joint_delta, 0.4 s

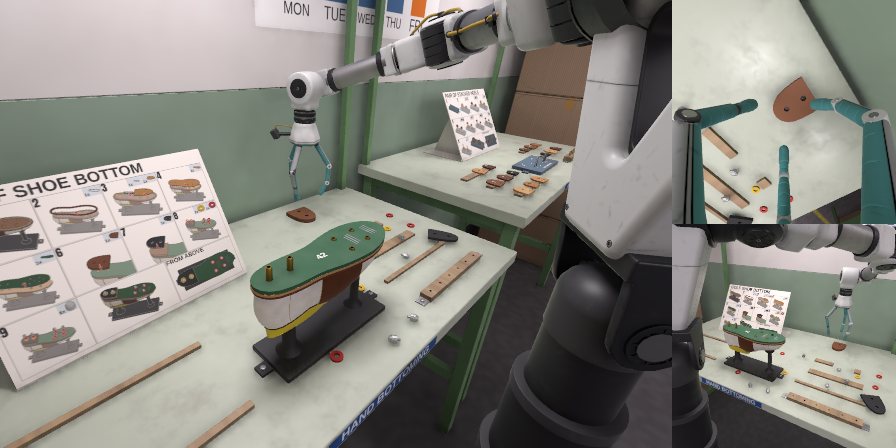R joints 62 75 -82 60 -86 70 -94, 467 -633 94, -1 1 -100, -23 -97 -1, 82, tips 0 -47 200, 41 24 199, -41 24 200. Torso joints 456. Base. Camera 257 318 482, 10 -89 -45, -99 -14 5

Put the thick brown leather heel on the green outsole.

R459451498405522454402499t500500500i501500500m500501500 B500500500
